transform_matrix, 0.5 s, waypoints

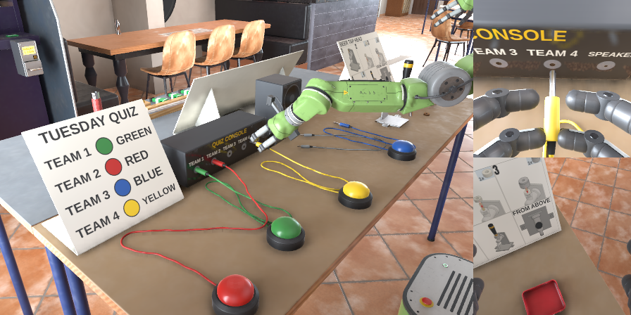R 437 -522 356, 64 -30 -70, -43 -90 0, 126, tips 18 -74 147, 18 74 147, -18 74 147, -18 -74 147. L 638 504 77, 69 -1 -72, -1 -100 0, 19, tips 18 17 130, 18 -18 131, -18 -12 131, -18 12 131. Base. Camera 16 1352 546, 58 -68 -44, -76 -65 0
right matrix: 0.636 -0.429 0.642 0.437 -0.304 -0.904 -0.303 -0.522 0.709 -0.002 -0.705 0.356; gripper: 0.126; thumb: 0.018 -0.074 0.147; index: 0.018 0.074 0.147; middle: -0.018 0.074 0.147; ring: -0.018 -0.074 0.147
left matrix: 0.720 -0.012 0.694 0.638 -0.010 -1.000 -0.007 0.504 0.694 -0.002 -0.720 0.077; gripper: 0.019; thumb: 0.018 0.017 0.130; index: 0.018 -0.018 0.131; middle: -0.018 -0.012 0.131; ring: -0.018 0.012 0.131
base: 0.000 0.000 0.000

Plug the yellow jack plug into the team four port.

right matrix: 0.637 -0.428 0.641 0.437 -0.303 -0.904 -0.302 -0.521 0.709 -0.002 -0.705 0.356
left matrix: 0.725 -0.021 0.688 0.647 -0.013 -1.000 -0.017 0.504 0.688 0.003 -0.725 0.058; gripper: 0.020; thumb: 0.018 0.018 0.130; index: 0.018 -0.017 0.131; middle: -0.018 -0.001 0.125; ring: -0.018 0.001 0.125
